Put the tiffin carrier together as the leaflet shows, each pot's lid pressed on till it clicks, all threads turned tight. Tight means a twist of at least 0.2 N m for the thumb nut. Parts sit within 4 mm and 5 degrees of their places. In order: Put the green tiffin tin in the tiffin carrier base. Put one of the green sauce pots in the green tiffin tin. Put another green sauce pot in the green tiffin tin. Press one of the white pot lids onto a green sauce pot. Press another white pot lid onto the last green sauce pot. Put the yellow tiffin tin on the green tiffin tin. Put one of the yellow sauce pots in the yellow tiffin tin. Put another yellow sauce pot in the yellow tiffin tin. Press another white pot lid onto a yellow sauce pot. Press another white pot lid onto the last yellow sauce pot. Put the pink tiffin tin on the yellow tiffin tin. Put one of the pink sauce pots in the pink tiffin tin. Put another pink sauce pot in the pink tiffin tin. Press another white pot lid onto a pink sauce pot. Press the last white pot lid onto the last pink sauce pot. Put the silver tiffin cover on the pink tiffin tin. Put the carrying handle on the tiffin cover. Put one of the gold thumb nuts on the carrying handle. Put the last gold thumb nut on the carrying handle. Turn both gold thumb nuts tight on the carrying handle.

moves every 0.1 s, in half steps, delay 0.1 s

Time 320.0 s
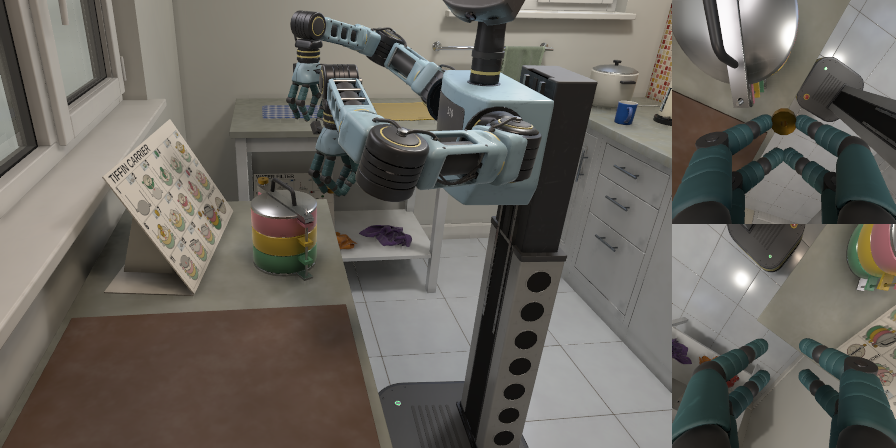C526 R480589590501600500436501423029t519477631i519523631m481524632r481477631e532550642 L501606504500600500583500556020t519518631i519482631m481493627r481506627e522565431

R447528388500438503500e423482424 Li497519492
R446528386498436501500e426484416 L504502499i497519492
R446528386498436501500e428490409 Li497519492
R444528387498436501500e432500403 Li497519492
R443522386497436503500e437504397 Li497519492
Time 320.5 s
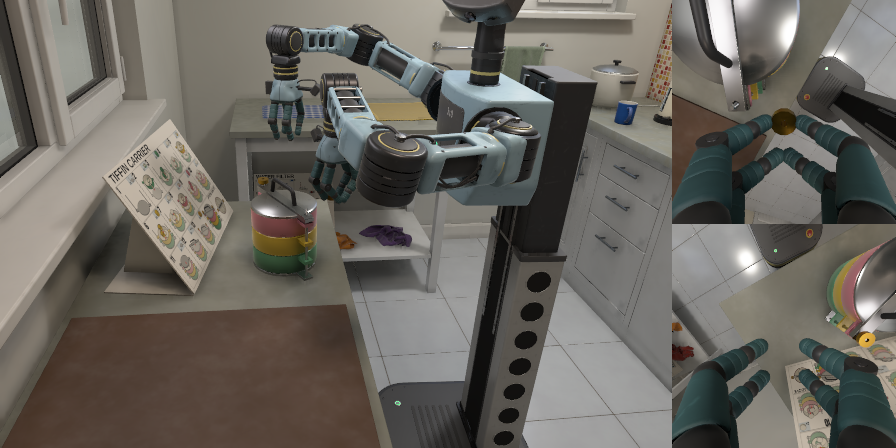C526 R468595566501600501477501403029t519477631i519523631m481524632r481477631e516547624 L502608503500600500583500556020t519518631i519482631m481493627r481506627e522566431

R443516386497436503500 Li497519492
R444516387497444503500 Li497519492
R450522393500458503500 Li497519492
R459532411500474503500 Li497519492
R473540439 Li497519492
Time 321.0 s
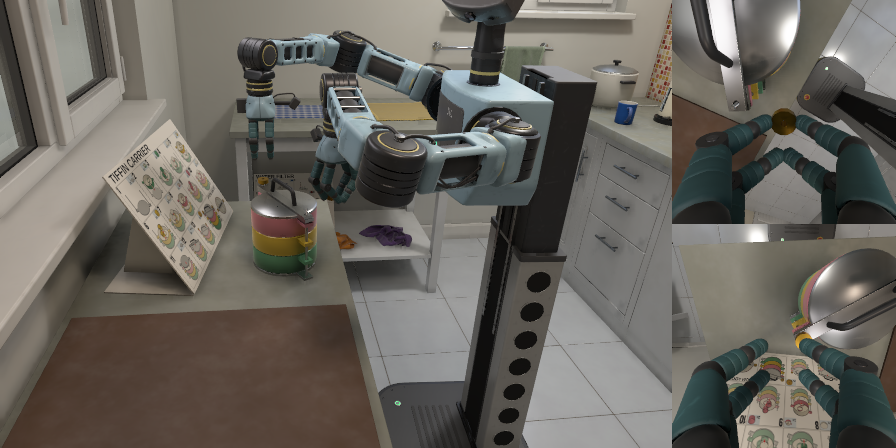C526 R456600543501600501514501401029t519477631i519523631m481524632r481477631e505550600 L502608503500600500583500556020t519518631i519482631m481493627r481506627e522566431

R486538470 Li497519492
R495524491 Li497519492
Li497519492
Li497519492
Li497519492
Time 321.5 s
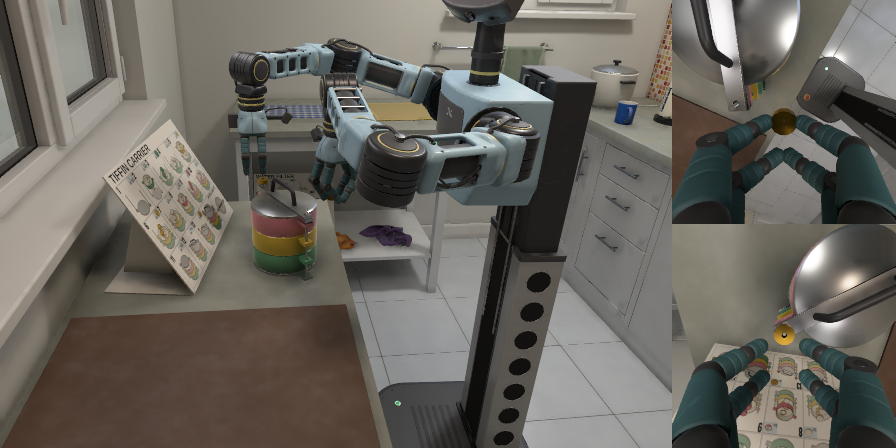C526 R453605539500600500516500401029t519477631i519523631m481524632r481477631e504553596 L502608503500600500583500556020t519518631i519482631m481493627r481506627e522566431

Li497519492
Li496519492
Li496519492
R503498503 Li496519492
L501498502i496519492
R503498503 Li496519492
Li496519492
Li496519492
Li496519492
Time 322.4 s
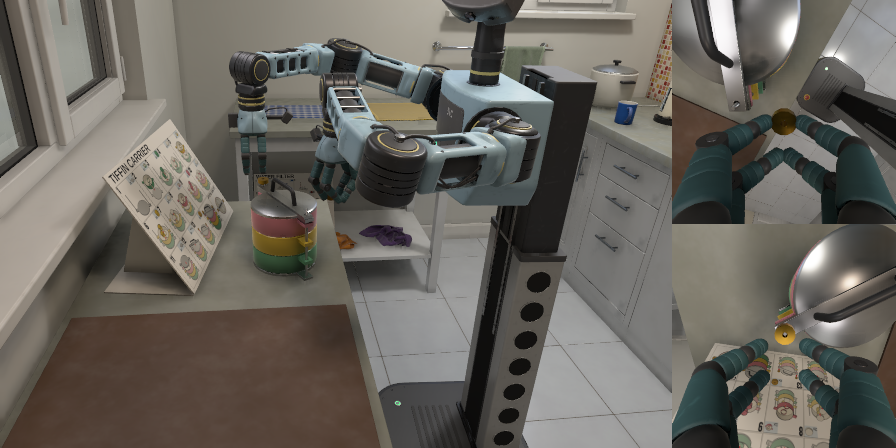C526 R453605539500600500516500401029t519477631i519523631m481524632r481477631e504553597 L501608503500600500583500556020t519518631i519482631m481493627r481506627e522566431

L500500500i496519492
L486500493i496519492
L470500483500502500500i496519492
L453500475i496519492
L444502471i496519492
L448506473i496520492
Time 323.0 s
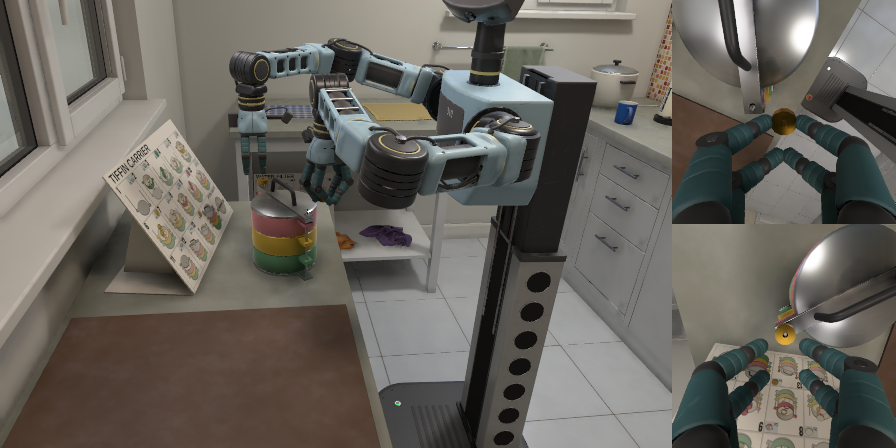C526 R453605539500600500516500401029t519477631i519523631m481524632r481477631e504553597 L493608499501600500583499556020t519518631i519482631m481493627r481506627e523566430

L458510478i496520492
L476512487i496519492
L491512495i496519492
L500512500i496519492
L503510500i496520492
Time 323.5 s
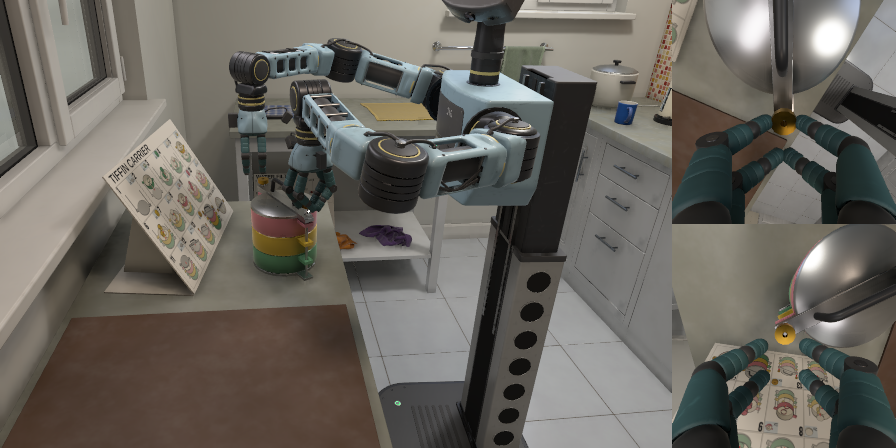C526 R453605539500600500516500401029t519477631i519523631m481524632r481477631e504553597 L488611497500600500583500556020t519518631i519482631m481493627r481506627e523568430

L503508500i496520492
Li496520492
Li496519492
Li496519492
Li496519492
R503502500t500501500i500499500m500497499r500501500 Li496520492
R504520499500498500500i500500501m500499499 L501500502i496520492
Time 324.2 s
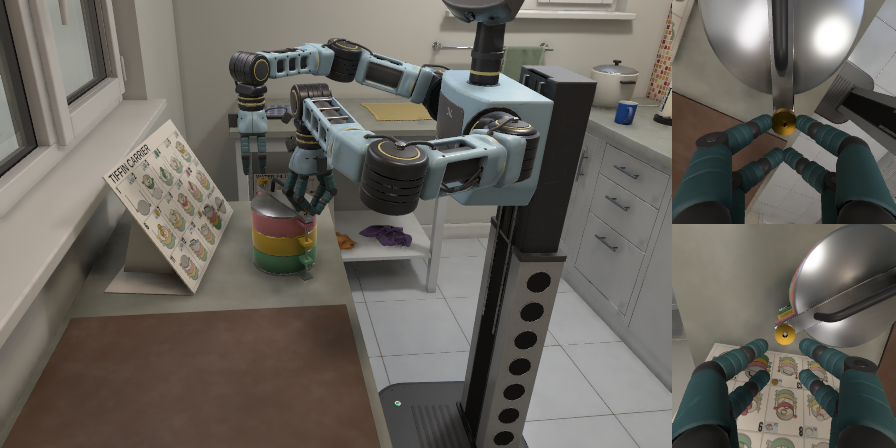C526 R453605539500600500516500401029t519477631i519523631m481523631r481477631e504553597 L489612497500600500583500556020t519518631i519482631m481493627r481506627e523568429

R504540499e497514500 L501504502t500492497i497515494m500504498r500496497
R504546499e497514500 Lt500497499i499505498m500501499r500499499
R503538500 L504502502500492500500t500501500i500499500m500499500r500501500
R503522500498500501500t500499500i500500499 L507500505500458500500t500503500i500497500m500497500r500503500
L511500509500418500500t500504500i500496500m500496501r500504501
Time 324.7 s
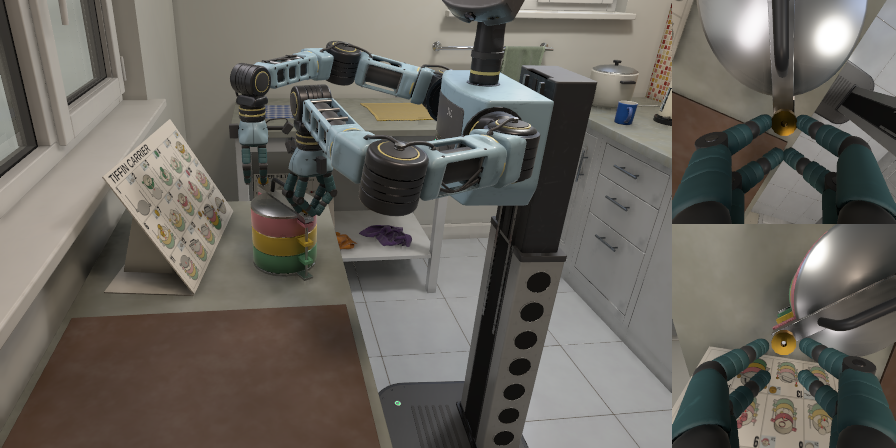C526 R454613538500600500517500401029t519478631i519523632m481522631r481478631e504555597 L489613497500600500579500561024t519520631i519480631m481492627r481507627e523568429

L513500515500388500500
L513500518500376500500i500499500m500496501r500504501e495492507
L508500519500374500500m500492502r500509502
L505500519500380500500i500499500m500491502r500510502
L503500513500414500500m500492502r500509502
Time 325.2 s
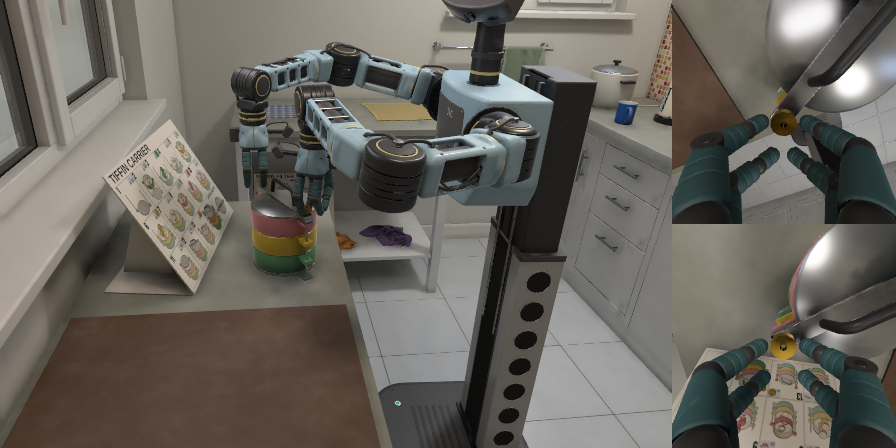C526 R454613539500600500516500401029t519477631i519523631m481522631r481478631e504556597 L490613500500600500513500599029t519523631i519478631m481485629r481514629e522567431

Lm500494502r500506502
Lr500504501
hold
hold
R502498509500550500500t500505500i500496500m500496500r500504500 L502496493498548501500t500496500i500504500m500504500r500496500
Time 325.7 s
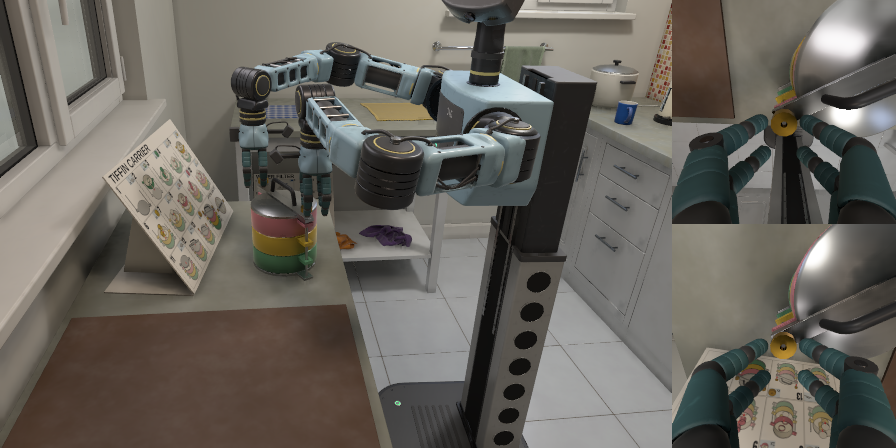C526 R454613538500600500516500401029t519477631i519523631m481522631r481478631e504556597 L490613501500600500485500599030t519523631i519477631m481478631r481522631e521567432

R504498517499600498500e501492507 L503496487498598501500
R508498522499638498500t500505500i500496500m500496500r500504500e504486515 L500496482498636501500t500496500i500504500m500505500
R512498521500648500500t500501500i500498500m500499500r500501500e506486516 L496498480500648500500t500496500i500504500r500497500
R515498518500650500500t500508497i500488496m500489496r500511496e506486516 L490500482500650500500t500493497i500512496m500511496r500489496
R519500516502650499500t500516493i500477490m500478490r500522490e507486515 L484500484500650500500t500485494i500525489m500523489r500477490
